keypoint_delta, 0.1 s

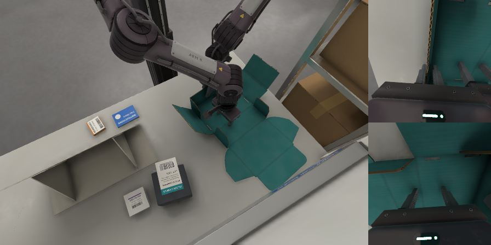R 135 718 370, 9 99 7, -61 0 80, 60. L 60 681 480, -14 98 -11, 60 0 -80, 16. Base. Camera 734, -5 90 44, 100 6 0

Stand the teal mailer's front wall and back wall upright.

R499509500500499501500499501 L511513506472494499490494474 B500500500
